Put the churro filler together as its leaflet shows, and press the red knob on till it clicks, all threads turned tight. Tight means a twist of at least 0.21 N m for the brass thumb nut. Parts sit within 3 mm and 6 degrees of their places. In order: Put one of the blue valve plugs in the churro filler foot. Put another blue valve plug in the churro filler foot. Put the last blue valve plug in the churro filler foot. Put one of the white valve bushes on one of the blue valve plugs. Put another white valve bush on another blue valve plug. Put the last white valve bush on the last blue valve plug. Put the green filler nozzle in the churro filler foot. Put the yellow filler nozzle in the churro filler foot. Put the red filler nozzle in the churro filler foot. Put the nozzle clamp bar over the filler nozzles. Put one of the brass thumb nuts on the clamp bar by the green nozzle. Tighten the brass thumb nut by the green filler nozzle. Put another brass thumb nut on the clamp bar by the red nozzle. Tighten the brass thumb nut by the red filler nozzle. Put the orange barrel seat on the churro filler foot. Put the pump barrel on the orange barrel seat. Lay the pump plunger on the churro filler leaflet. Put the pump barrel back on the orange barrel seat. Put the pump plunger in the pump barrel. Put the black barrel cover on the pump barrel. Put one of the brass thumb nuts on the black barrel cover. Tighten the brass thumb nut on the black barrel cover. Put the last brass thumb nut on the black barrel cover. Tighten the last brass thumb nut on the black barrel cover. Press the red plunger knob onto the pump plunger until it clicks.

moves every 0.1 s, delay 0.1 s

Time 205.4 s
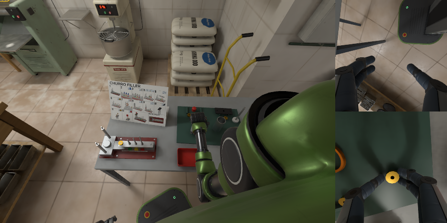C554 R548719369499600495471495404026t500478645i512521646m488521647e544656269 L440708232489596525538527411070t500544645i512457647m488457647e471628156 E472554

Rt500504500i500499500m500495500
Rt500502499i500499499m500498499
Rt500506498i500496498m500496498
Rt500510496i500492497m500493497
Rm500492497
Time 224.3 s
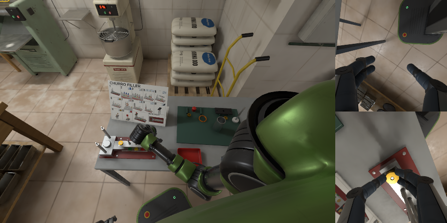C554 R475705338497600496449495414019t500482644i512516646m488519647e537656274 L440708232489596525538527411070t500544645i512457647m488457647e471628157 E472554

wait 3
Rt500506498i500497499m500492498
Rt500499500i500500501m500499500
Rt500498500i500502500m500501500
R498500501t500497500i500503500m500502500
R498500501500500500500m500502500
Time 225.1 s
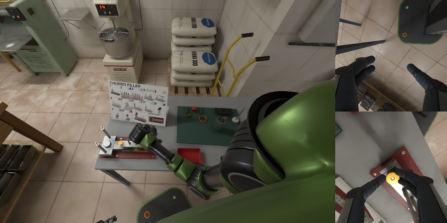C554 R476705338497600496444495417022t500480644i512517646m488522647e536656275 L440708232489596525538527411070t500544645i512457647m488457647e471628157 E472554

hold
Ri500501499
hold
hold
hold
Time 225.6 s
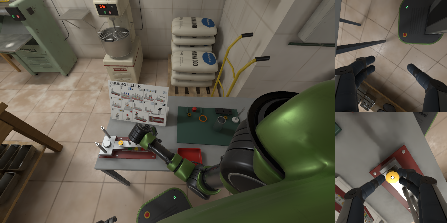C554 R475705338497600496444495417027t500478644i512521646m488524647e536656275 L440708232489596525538527411070t500544645i512457647m488457647e472628156 E472554

R500500500500488500500
R499500500500467500500i500498500
R499500500500446500500
R499500500500433500500
R499499500500428501500
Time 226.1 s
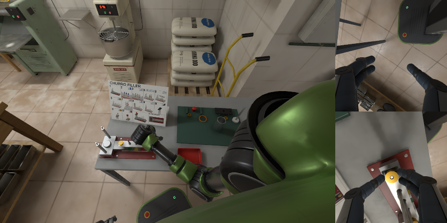C554 R475705338499600494477494403027t500478644i512521646m488524647e539656273 L440708232489596525538527411070t500544645i512457647m488457647e472628156 E472554

R499499500501427501500
R499499501502439501500t500498501i500497501m500493499
R499499501502460501500i500502501
hold
Rt500501500i500499500m500499500
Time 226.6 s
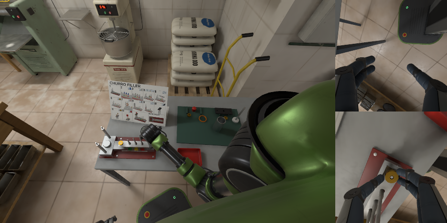C554 R474705338503600496554495416027t500476645i512521647m488520647e545656268 L440708232489596525538527411070t500544645i512457647m488457647e471628157 E472554

Rt500509497i500491497m500492497
Rt500517494i500484495m500486495
R501500501500509500500t500521491i500481493m500481493
R501499501500525500500t500518492
R502499501500543500500t500519492i500482493m500482493
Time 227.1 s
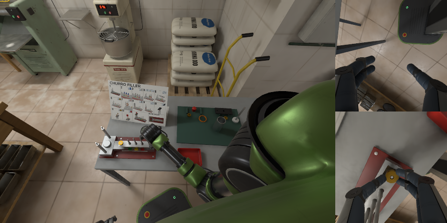C554 R474705338503600496553495416019t500482644i512518646m488517646e546656267 L440708232489596525538527411070t500544645i512457647m488457647e471628157 E472554

R502499501500559500500t500516494i500485495m500484494
R502499501500567500500t500517493i500485494m500483493
R501499501501569500500t500519492m500482493
R500499500502562500500
R498498501502550500500i500489496m500479492
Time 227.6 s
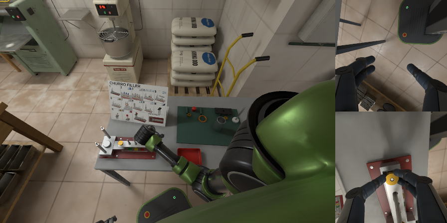C554 R475705337499600494480493402016t500482643i512512645m488520647e541656271 L440708232489596525538527411070t500544645i512457647m488457647e471628156 E472554

R497498502501535500500i500492497m500476490
hold
Ri500496499m500474490
R495498504501505500500
hold
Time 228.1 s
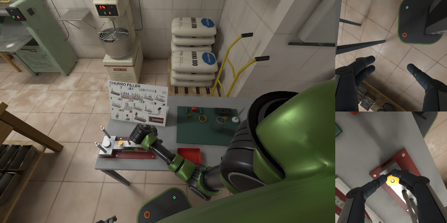C554 R476705337497600495446494416015t500483643i512508644m488521647e537656274 L440708232489596525538527411070t500544645i512457647m488457647e471628157 E472554

hold
Ri500498499m500473489
Rt500509497i500499500m500485496
Rt500499500i500500499m500499500
Rt500499500i500501500m500501500
Rt500497500i500503500m500502500
Rt500497500i500504500m500503499
hold
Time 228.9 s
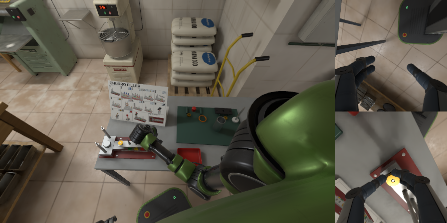C554 R476705337498600496445495417019t500481643i512510645m488525648e536656275 L440708232489596525538527411070t500544645i512457647m488457647e471628157 E472554

Rt500500499i500503500
Rt500502500m500499500
Rm500499500
Ri500497499
R497499501500488500500
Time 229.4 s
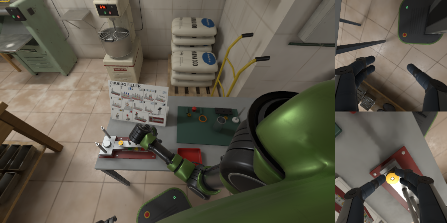C554 R476705338497600496444495417023t500480643i512516645m488526647e536656275 L440708232489596525538527411070t500544645i512457647m488457647e471628157 E472554

R497500502500467500500i500496498
R496500502500446500500i500495498
R497500502500434501500i500494498
R497499501500428501500t500501499
R497499501501426501500i500492497
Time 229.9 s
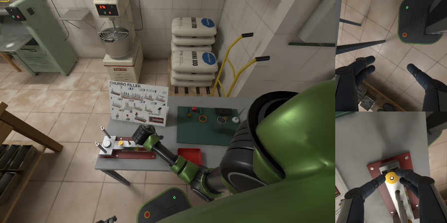C554 R475705338500600494485494401025t500479644i512517645m488526647e540656272 L440708232489596525538527411070t500544645i512457647m488457647e471628157 E472554

R498499501502438501500t500497501i500501500m500494499
R498499502502459502500i500502501
Rt500497502i500502501m500494500
R500500501t500498501i500501500m500495500
R501500500500498500500t500503499i500497499m500498499
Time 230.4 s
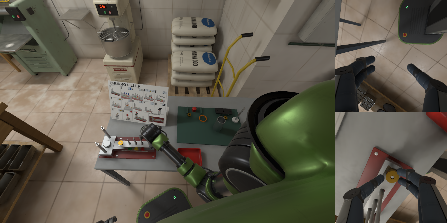C554 R474705338503600496555495417028t500476645i512521647m488521647e545656268 L440708232489596525538527411070t500544645i512457647m488457647e471628157 E472554

Rt500512496i500490497m500491497
R501500500500509500500t500520492i500483494m500485494
R501500501500525500500t500519492i500482494m500483494
R501500501500543500500t500519492i500482493m500482493
R502500501500559500500t500518493i500483494
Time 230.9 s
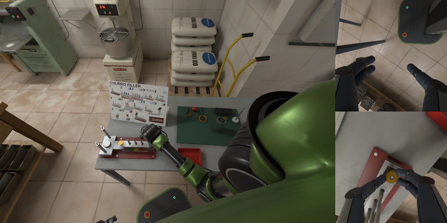C554 R474705338502600495550495414020t500481643i512518646m488519646e545656268 L440708232489596525538527411070t500544645i512457647m488457647e471628157 E472554

R501499501500568500500i500485494
R501499500501569500500i500487495
R500499500501562499500
R497498501502550500500t500518492i500492497m500479492
R496498502501535500500i500495498m500477491
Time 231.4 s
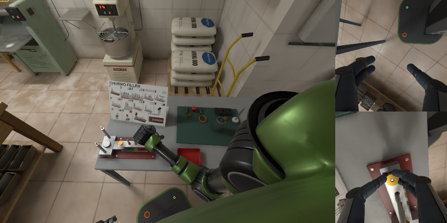C554 R476705337498600494472494404015t500483643i512509644m488520646e539656272 L440708232489596525538527411070t500544645i512457647m488457647e471628157 E472554

R495498502501520500500t500517493i500498500m500475491
hold
Ri500501501m500473490
hold
Rt500518493m500472489
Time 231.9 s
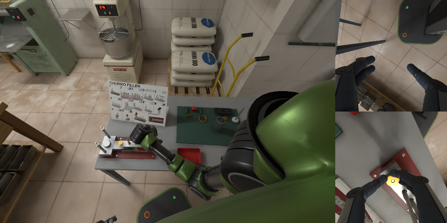C554 R476705337498600495445495416013t500484643i512506643m488522647e536656274 L440708232489596525538527411070t500544645i512457647m488457647e471628157 E472554

hold
Rt500509496m500485495
Rt500500499i500500499m500499500
Rt500498500i500502500m500501500
Rt500498500i500503500m500502500
Rt500497500i500505501m500503500
Rt500492501i500516503m500506500
Rt500491501i500523503m500505499
Rt500494502i500528504m500501499
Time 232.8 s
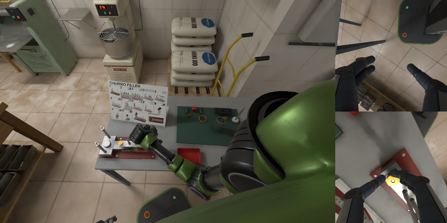C554 R476705337498600495445495417021t500478643i512507642m488527647e536656274 L440708232489596525538527411070t500544645i512457647m488457647e471628157 E472554

R493498502i500530504
R495500501500501500500t500499501i500523503
Ri500501501
Ri500493500
Ri500491500
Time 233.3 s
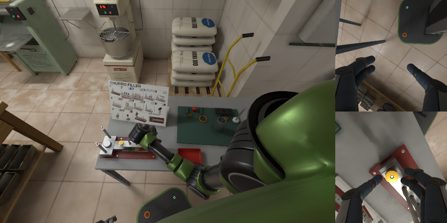C554 R475705338497600496444495417043t500472645i512537647m488528646e537656275 L440709232490596525538527411070t500544645i512457647m488457647e472628156 E472554

hold
hold
hold
hold
R500494500
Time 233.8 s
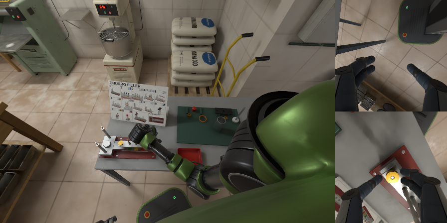C554 R475705338497600496444495417039t500472645i512528647m488528646e536656275 L440708232489596525538527411070t500544645i512457647m488457647e471628156 E472554

R500490500
R501490500
hold
hold
hold
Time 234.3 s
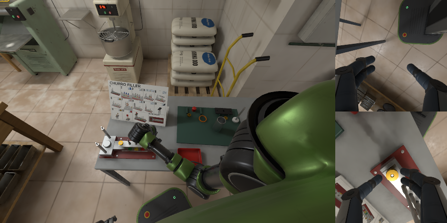C554 R475702338497600496444495417039t500472645i512528647m488528646e536656275 L440708232489596525538527411070t500544645i512457647m488457647e471628156 E472554

hold
Rt500499500
Rt500493502i500506502m500506502
Rt500478504i500521504m500521504
Rt500467503i500536502m500534502
Rt500463498i500536498m500534499
Rt500474496i500526496m500526496
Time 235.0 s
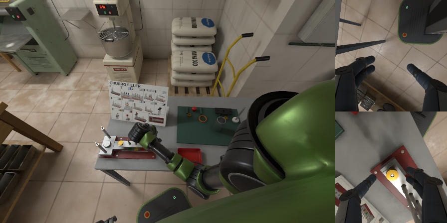C554 R475702338497600496444495417079t500451650i512548651m488548651e536656275 L440708232489596525538527411070t500544645i512457647m488457647e472628156 E472554

hold
hold
hold
R509494506501502501500t500504500i500496500m500497500
R519488513502505502500t500512500i500488500m500488500
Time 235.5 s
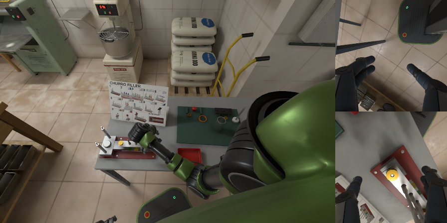C554 R475702338497600496444495417126t500426646i512573647m488573647e536656275 L440708232489596525538527411070t500544645i512457647m488457647e472628156 E472554

R534482524502510501500
R546479532501514500500t500510499i500490499m500490499
R556478540500519499500t500510499i500490499m500490499
R563479544499523498500t500511500i500490500m500489500
R567483546498527497500t500512500i500488500m500488500
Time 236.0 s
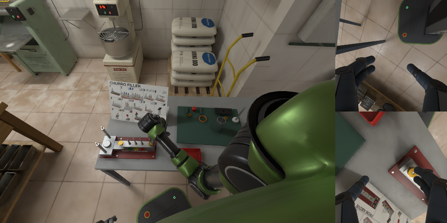C554 R490695349496600498431495427095t500443645i512556647m488555646e538656275 L440708232489596525538527411070t500544645i512457647m488457647e471628157 E472554

R570488546497530496500t500512497i500488498m500488497
R571494546497533496500t500512492i500489493m500488492
R573499546497535496500t500511489i500488488m500491492
R574505545498537496500t500505493i500495493m500495493
R574511543498539496500t500504494i500496494m500496494
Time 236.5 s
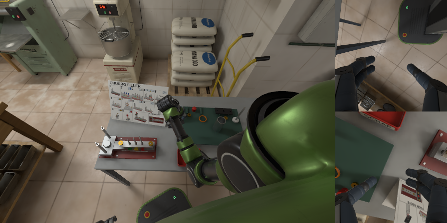C554 R517692367498600495408496462057t500462637i512536638m488537639e536655284 L440708232489596525538527411070t500544645i512457647m488457647e472628156 E472554

R573518541499540496500t500505499i500498500m500497499
R573523539499541497500t500501498i500499498m500499498
R571528537500540497500
R569530534500538497500
R563531530501534497500
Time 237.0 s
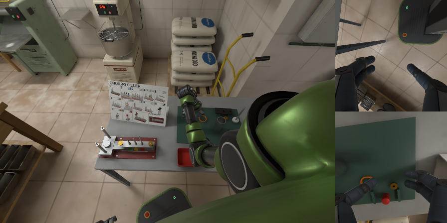C554 R546700382498600494401499515052t500465633i512534634m488534635e539651301 L440708232489596525538527411070t500544645i512457647m488457647e471628156 E472554

R556529526502529497500
R548525522504523498500
R539521517505517498500
R528517512505512498500
R518514507
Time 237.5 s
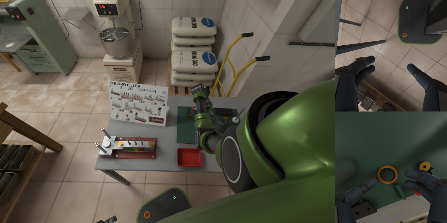C554 R566711392499600497412500548053t500464633i512534634m488534634e546644316 L440708232489596525538527411070t500544645i512457647m488457647e471628156 E472554

R509509503
hold
R501501500501501500500
hold
hold
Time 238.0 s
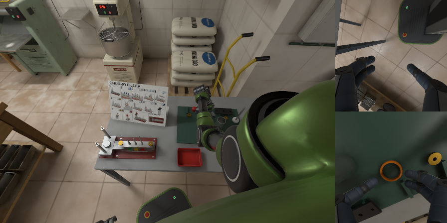C554 R569714393500600499414500552053t500464633i512534634m488534634e547642318 L440708232489596525538527411070t500544645i512457647m488457647e471628156 E472554

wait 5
R500499498
hold
hold
hold
R500507499
R500515499
R500520499
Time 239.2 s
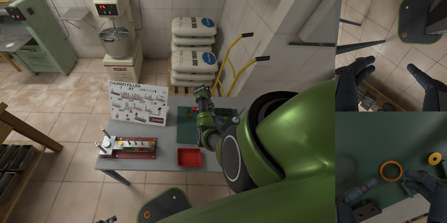C554 R569714393500600500415500552053t500464633i512534634m488534634e547642318 L440708232489596525538527411070t500544645i512457647m488457647e471628156 E472554

R500519499
R500514499
R500510499t500502499i500499499m500499499
R500507499t500505498i500497499m500497499
R500506499t500502497i500498497m500498497
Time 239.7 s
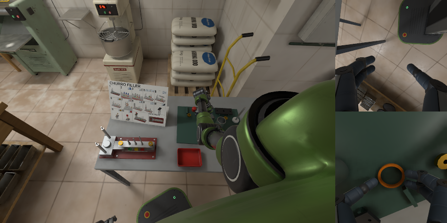C554 R569721393500600499415500552052t500465632i512534634m488534634e548641320 L440708232489596525538527411070t500544645i512457647m488457647e471628156 E472554

Rt500505498i500496499m500496499
Rt500507498i500495499m500495499
Rt500506499m500496500
Rt500507497i500494497m500494497
Ri500493496m500493496
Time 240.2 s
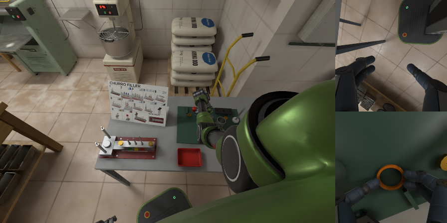C554 R569723393500600500415500552045t500470629i512532632m488531632e548641321 L440708232489596525538527411070t500544645i512457647m488457647e471628156 E472554

Rt500508496
Ri500492497
R500499499t500509496m500492497
Rt500510496
R500498499
Rt500511496i500491497m500491497
hold
Rt500512495i500490496m500490496
hold
Rt500513494i500489496m500489496
hold
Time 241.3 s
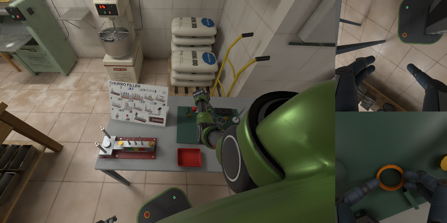C554 R569722393500600500415500552045t500469629i512531631m488531631e548641320 L440708232489596525538527411070t500544645i512457647m488457647e471628156 E472554

R500498499t500515494i500488496m500488496
R500494499
R498489498501500500500t500516492i500487495m500487495
R488484495506503499500
R475481491512508499500
R459477485519514500500t500517492i500486495m500486495
R446473481525520502500
